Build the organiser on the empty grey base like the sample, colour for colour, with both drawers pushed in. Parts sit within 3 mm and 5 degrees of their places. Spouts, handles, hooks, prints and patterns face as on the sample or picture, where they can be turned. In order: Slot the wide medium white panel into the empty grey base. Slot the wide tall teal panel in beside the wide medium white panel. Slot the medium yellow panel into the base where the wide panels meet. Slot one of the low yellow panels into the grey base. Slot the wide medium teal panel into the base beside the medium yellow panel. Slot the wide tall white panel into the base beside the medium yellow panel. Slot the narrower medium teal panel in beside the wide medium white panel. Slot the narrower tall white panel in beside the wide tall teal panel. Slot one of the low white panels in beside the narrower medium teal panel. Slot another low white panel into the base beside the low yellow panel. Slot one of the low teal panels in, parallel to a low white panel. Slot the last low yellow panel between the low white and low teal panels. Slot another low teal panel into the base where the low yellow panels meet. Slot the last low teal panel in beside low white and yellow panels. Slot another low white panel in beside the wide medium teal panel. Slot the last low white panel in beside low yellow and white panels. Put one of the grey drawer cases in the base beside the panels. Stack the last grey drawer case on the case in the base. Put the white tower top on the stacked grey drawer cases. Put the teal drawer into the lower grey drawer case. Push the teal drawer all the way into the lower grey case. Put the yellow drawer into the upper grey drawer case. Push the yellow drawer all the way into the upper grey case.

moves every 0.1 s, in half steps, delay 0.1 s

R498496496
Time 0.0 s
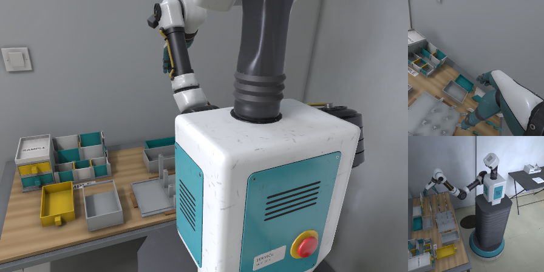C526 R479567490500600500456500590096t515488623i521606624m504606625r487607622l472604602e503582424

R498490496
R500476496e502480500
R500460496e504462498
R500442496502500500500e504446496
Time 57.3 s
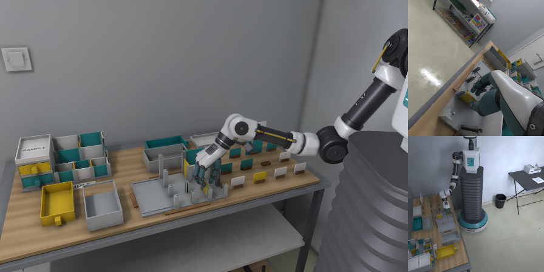C526 R509654470494600503414497449017t515531624i523563626m506562626r490540565l478540558e609614467

R526424530496534502500l501500501
R535436545496538502500l501499501
R542454555494540500500
R546466562494542500500
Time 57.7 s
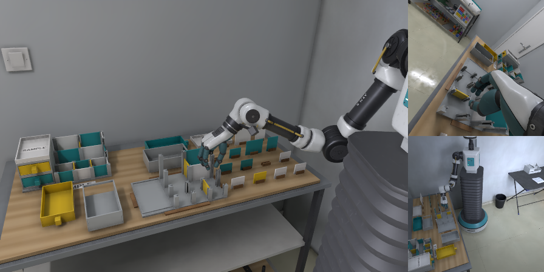C526 R514640476493600502405494469017t515531624i523563626m506562626r490540566l479539559e613615470

R547478564494542500500
R545484564496542502500
R545490564496542500500
R547494566494542500500
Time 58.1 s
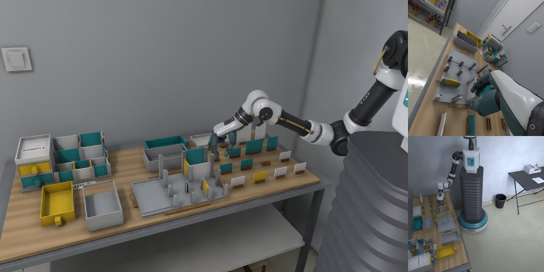C526 R523637489493600499400493497017t515531624i523563626m506562626r490540566l479539560e624615481

R549500566494542500500
R549502568496544502500
R549506568496544502500
R547506568496542502500
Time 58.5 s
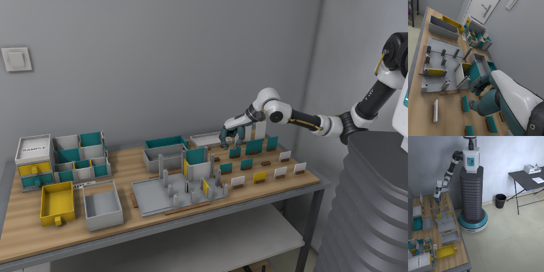C526 R532637502492600498404493526017t515531624i523563626m506562626r490540566l479539560e635611493

R549508570494542500500
R549508570494542500500
R549508572494542500500
R551510572496544500500
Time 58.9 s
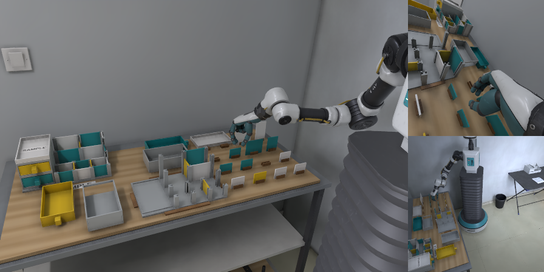C526 R541639516491600496415495552017t515531624i523563626m506562626r490540566l479539560e646602507

R551512574496544500500
R553514574494544502500
R551516576494542502500
R551518576494542502500
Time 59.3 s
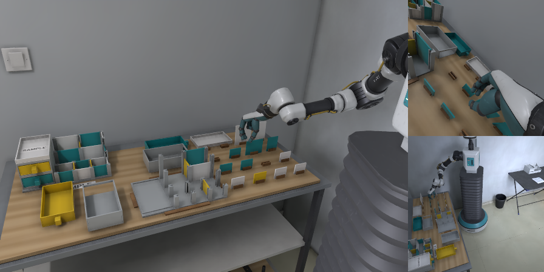C526 R551642531489599495433497574017t515531624i523563626m506562626r490540566l479539560e653588520

R549522574496542500500
R547522570496538500500
R536524555496530500500
R525520536498522500500
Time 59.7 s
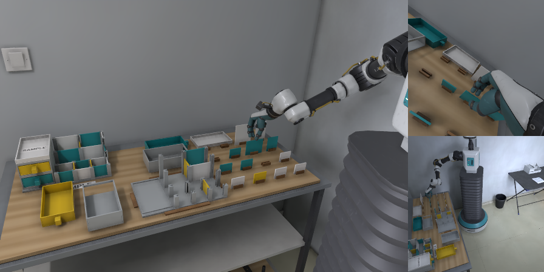C526 R561646545488599495454499589017t515531624i523563626m506562626r490540566l479539560e655572529

R513512515
hold
hold
R498498498
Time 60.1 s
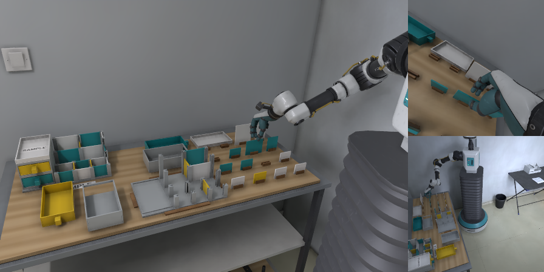C526 R563649548487599495461500592017t515531624i523563626m506562626r490540566l479539560e655572529

hold
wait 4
R498496498
R496496498
hold
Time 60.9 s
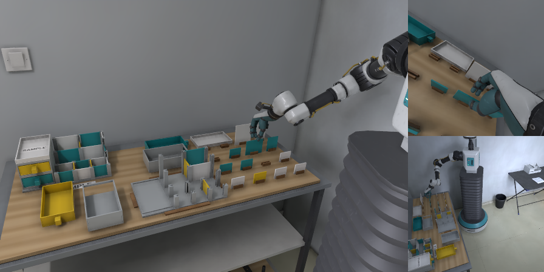C526 R563649548487599495461500592017t515531624i523563626m506562626r490540566l479539560e655572529

R498498498
hold
hold
R496512500
R494526500t500505500i500493500m500494500
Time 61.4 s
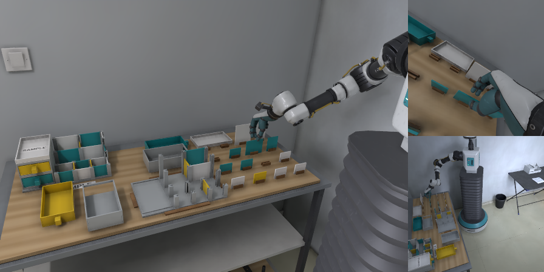C526 R563649548487599495461500592017t515531624i523563626m506562626r490540566l479539560e655573528

R496532500
R498526498500500500500t500505500i500493500m500494500
R498516498t500505500i500493499m500494499
Rt500504500i500494499m500494500
